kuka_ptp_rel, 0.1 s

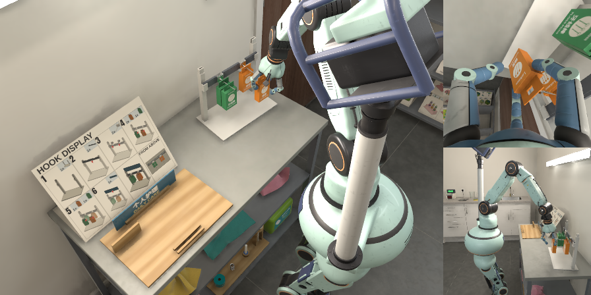R joints 44 30 110 19 25 -38, 389 -349 174, 21 -9 -97, 91 -36 23, 57, tips 0 -34 145, 34 17 146, -33 17 146. Torso joints 315. Base. Camera -49 792 1264, 32 -56 -77, -89 -46 -3

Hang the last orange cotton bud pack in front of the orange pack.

PTP_REL {A1 -0.21, A2 0.35, A3 -0.71, A4 -0.35, A5 0.30, A6 0.56}
GRIP(42.7)
